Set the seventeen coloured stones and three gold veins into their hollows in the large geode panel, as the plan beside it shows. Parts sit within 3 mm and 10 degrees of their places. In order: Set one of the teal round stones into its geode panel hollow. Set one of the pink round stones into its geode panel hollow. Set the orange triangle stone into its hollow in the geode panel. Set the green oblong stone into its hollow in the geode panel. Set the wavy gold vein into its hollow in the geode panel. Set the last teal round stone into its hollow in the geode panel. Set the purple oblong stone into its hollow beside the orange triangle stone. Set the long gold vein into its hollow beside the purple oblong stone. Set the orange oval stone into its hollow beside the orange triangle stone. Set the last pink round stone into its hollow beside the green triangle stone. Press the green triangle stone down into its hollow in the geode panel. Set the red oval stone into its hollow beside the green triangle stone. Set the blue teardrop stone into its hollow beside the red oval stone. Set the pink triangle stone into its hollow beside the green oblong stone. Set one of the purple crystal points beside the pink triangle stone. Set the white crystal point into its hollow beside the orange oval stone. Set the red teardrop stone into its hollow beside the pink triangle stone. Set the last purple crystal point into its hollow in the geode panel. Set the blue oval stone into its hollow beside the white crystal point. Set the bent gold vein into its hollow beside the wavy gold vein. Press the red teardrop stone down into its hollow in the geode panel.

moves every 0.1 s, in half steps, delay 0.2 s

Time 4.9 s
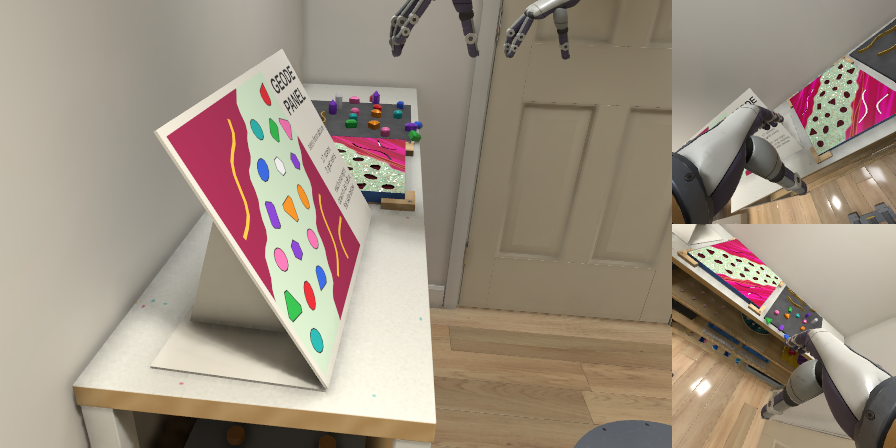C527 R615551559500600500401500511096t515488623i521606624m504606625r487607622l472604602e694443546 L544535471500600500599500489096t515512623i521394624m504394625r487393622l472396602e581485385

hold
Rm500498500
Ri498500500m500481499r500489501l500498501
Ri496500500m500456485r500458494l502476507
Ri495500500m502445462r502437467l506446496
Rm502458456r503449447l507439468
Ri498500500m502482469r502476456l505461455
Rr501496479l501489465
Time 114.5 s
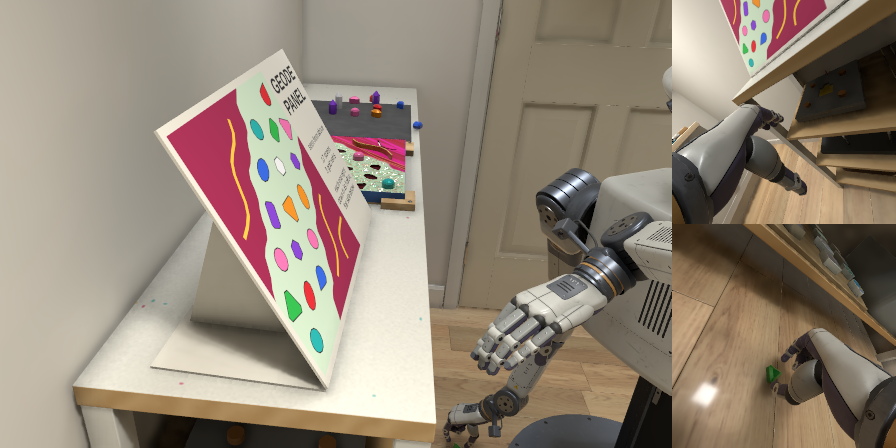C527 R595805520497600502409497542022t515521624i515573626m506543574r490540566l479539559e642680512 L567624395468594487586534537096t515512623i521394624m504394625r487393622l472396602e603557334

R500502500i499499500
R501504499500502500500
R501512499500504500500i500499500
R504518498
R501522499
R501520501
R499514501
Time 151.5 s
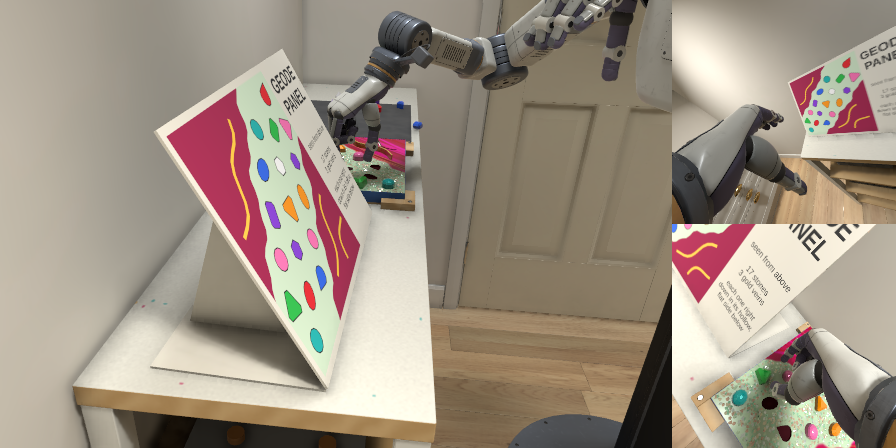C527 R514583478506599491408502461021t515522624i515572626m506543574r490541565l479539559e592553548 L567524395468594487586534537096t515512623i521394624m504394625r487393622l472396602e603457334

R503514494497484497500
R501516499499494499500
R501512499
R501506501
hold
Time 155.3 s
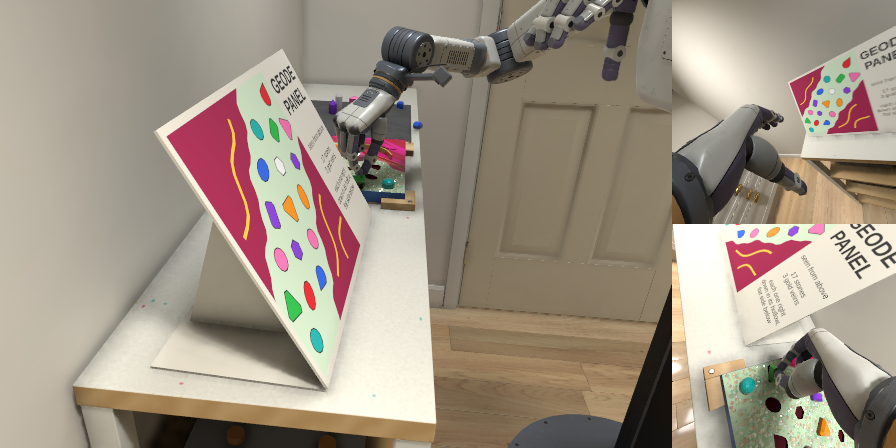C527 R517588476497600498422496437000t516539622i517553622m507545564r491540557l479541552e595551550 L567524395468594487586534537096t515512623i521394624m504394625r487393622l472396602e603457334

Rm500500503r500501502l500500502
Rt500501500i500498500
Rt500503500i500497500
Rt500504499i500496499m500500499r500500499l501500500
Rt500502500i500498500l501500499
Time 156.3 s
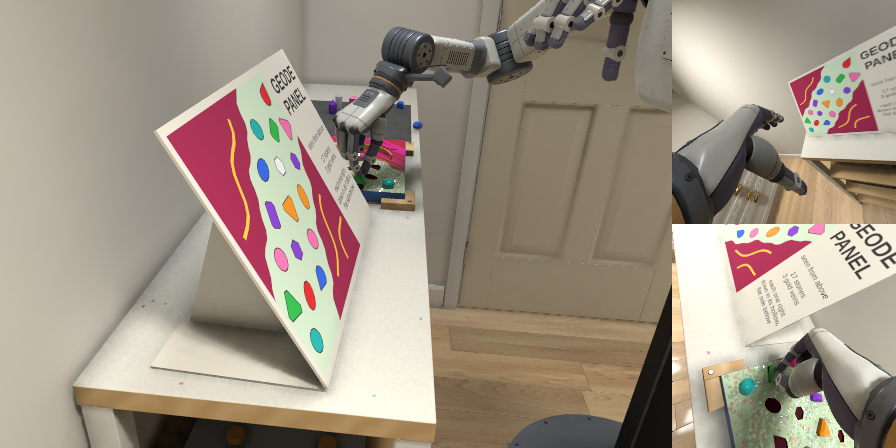C527 R516588476497600498422496438000t516538623i517552624m507544566r490542558l479541553e595552550 L567524395468594487586535537096t515512623i521394624m504394625r487393622l472396602e603457334

hold
hold
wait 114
Rt500499500i500501500m500500502r500499501l501499501
Rt500495501i499506501m500499503r500498503l501498503
R500500500t499492502i498511502m500498504r500498504
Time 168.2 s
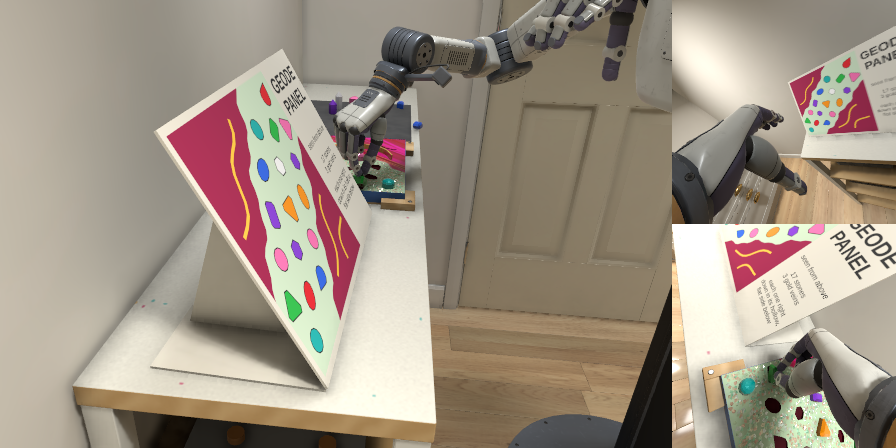C527 R517588476497600498422496438000t516538623i517552624m507544567r490542559l478541554e595552550 L567524395468594487586534537096t515512623i521394624m504394625r487393622l472396602e603457334

R500492500i498511502m500498504l500500502
R500484503t500495501i499507501m500499503r500500502l500500502
R500476508t500498500r500500502
R502474521t500496500i500504500m499501501r500500502l500500502
R507482554503500503500t500496500i500504500m499501501
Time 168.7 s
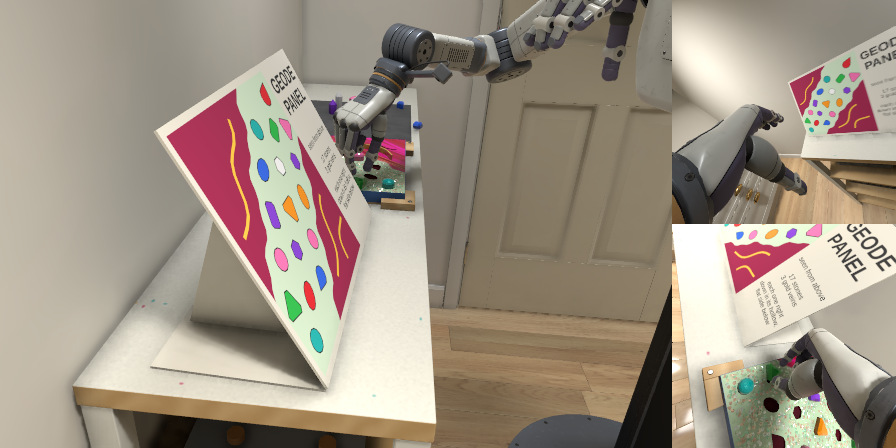C527 R517586476497600498422496438008t515530625i515564626m507542572r490540564l479539558e594551550 L567524395468594487586534537096t515512623i521394624m504394625r487393622l472396602e603457334

R512492586t500496500
R517500616506500503500m500501501e585488523
R519500637507500504500
R519502645507500504500
R519500645507500504500
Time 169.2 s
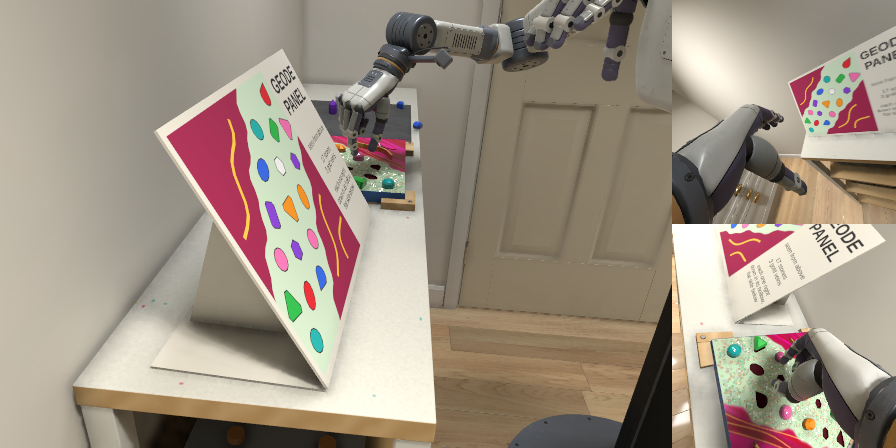C527 R518583492495600500422496437015t515526624i515568626m506543574r490540566l479539559e605546555 L567524395468594487586534537096t515512623i521394624m504394625r487393622l472396602e603457334

R519500645507500504500
R519500642507500504500
R519500645507502504500
R519502645507502504500
R519502645507500504500
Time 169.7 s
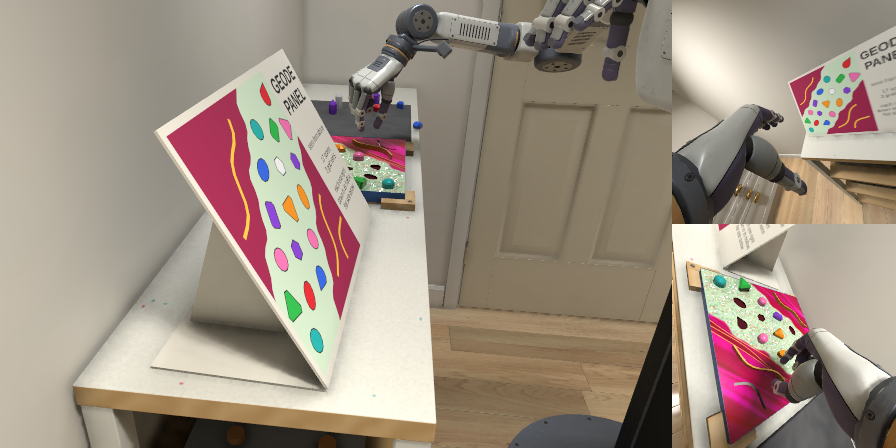C527 R524583531490599506422496437016t515525624i515568626m506543574r490540566l479539559e624546556 L567524395468594487586534537096t515512623i521394624m504394625r487393622l472396602e603457334

R518500644507500504500
R519500645509500505500
R519500645509500505500
R521502644507500504500e479480513
R519500642507500504500e468474519
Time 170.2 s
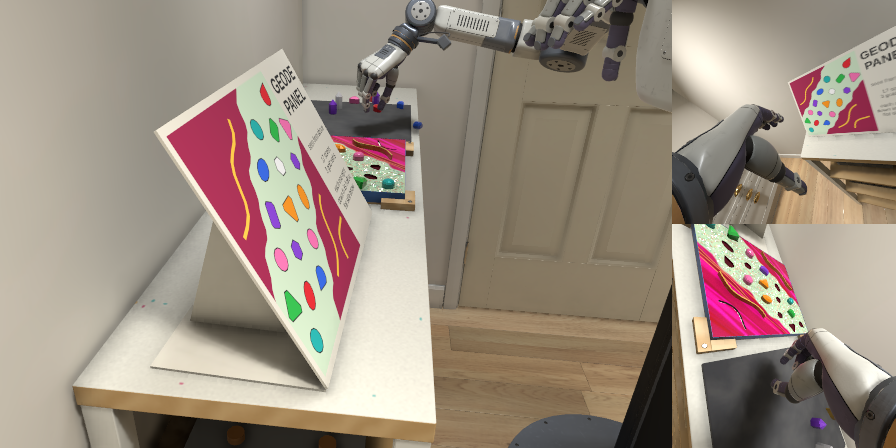C527 R528583568486598511422496438016t515525624i515568626m506543574r490540566l479539559e628546555 L567524395468594487586534537096t515512623i521394624m504394625r487393622l472396602e603457334

R518500644507500504500e457470520
R516500637509500503500
R513504614509500503500
R511510587
R506520552504502501500
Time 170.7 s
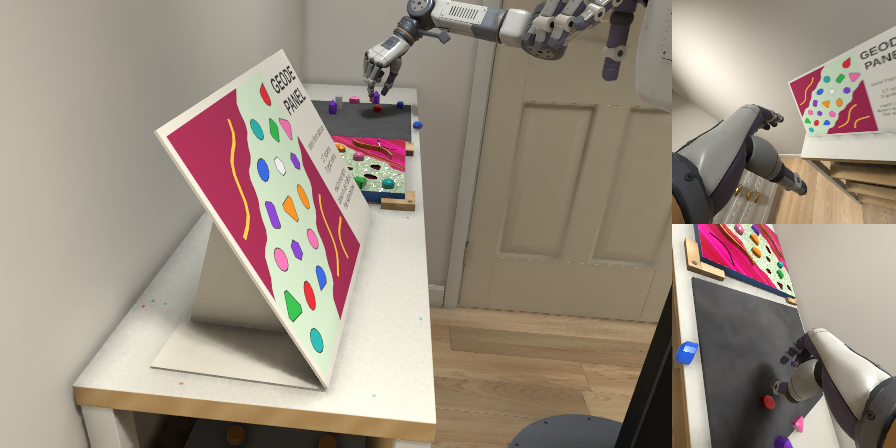C527 R533583603482597516422496437016t515525624i515568626m506543574r490540566l479539559e619540559 L567524395468594487586535537096t515512623i521394624m504394625r487393622l472396602e603457334

R502530524
R502530507
R501520501
hold
hold
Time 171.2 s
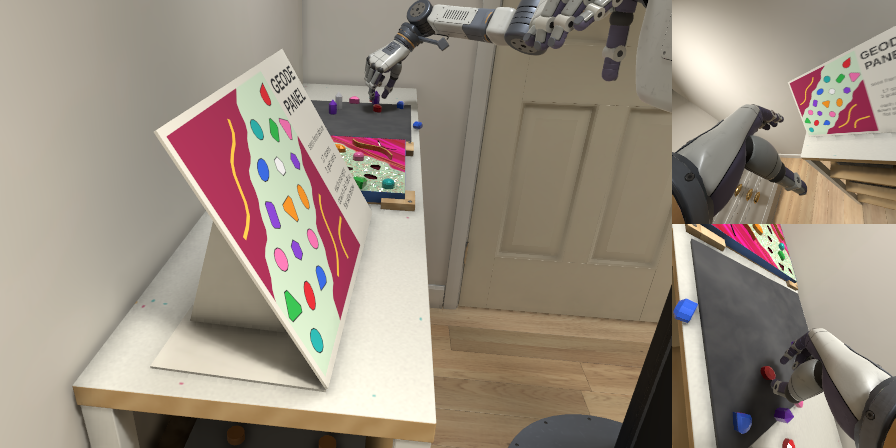C527 R534589613481597518422496438016t515525624i515568626m506543574r490540566l479539559e610537560 L567524395468594487586534537096t515512623i521394624m504394625r487393622l472396602e603457334

R499500499
hold
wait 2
R500490500
R500480500
R499470501499504499500
